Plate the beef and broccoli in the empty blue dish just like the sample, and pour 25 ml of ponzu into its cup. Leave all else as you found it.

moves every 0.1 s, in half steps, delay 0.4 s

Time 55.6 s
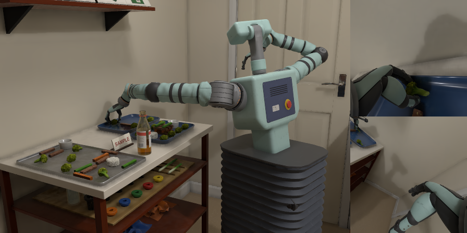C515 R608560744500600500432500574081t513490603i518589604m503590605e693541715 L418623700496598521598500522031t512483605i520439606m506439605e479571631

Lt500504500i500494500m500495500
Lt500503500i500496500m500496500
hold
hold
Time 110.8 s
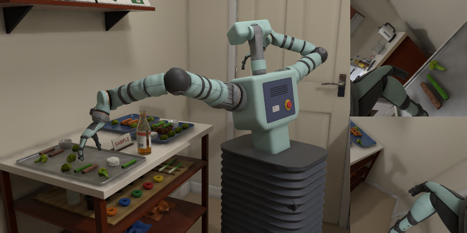C515 R608560744500600500432500574081t513490603i518589604m503590605e693542716 L424610545500600500548500588080t513510603i520412605m505410606e504546541

L503496504
L503496502
hold
hold
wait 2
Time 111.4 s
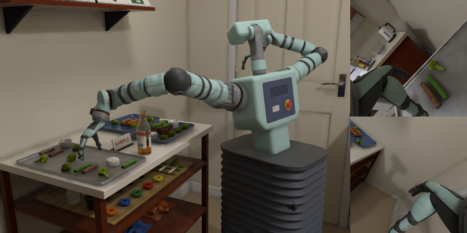C515 R608560744500600500432500574081t513490603i518589604m503590605e693542716 L424610546500600500548500588080t513510603i520412605m505410606e504546541

hold
L495514504
L490534506
L489550508
L491556504
L496548503
L502532501
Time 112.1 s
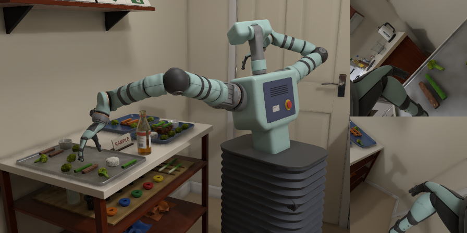C515 R608560744500600500432500574081t513490603i518589604m503590605e693542716 L423612546500600500548500587080t513510603i520412605m505410606e503546542

L503512499
hold
hold
Lt500493501i500503500m500503499
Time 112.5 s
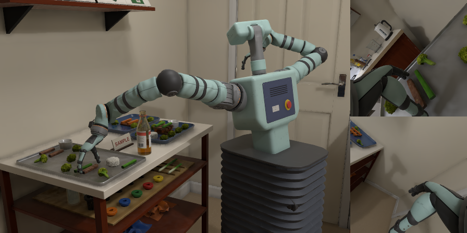C515 R608560744500600500432500574081t513490603i518589604m503590605e693542716 L421624548500600500548500588080t513510603i520412605m505410606e497547546

Lt500487501i500508500m500508499
Lt500487501i500511500m500511500
Lt500495500i500509499m500512500
Lt500497501i500498501m500500501
Lt500495501m500498500
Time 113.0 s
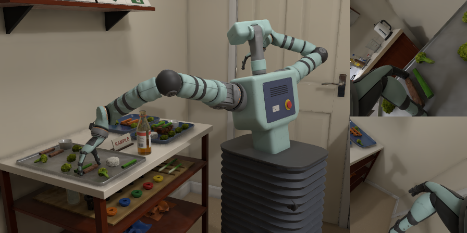C515 R608560744500600500432500574081t513490603i518589604m503590605e693542716 L421625547500600500548500587080t513509604i520413605m505411605e497548546

Lt500491501i500500501m500501500
Li500504500m500504500
Lt500494500
hold
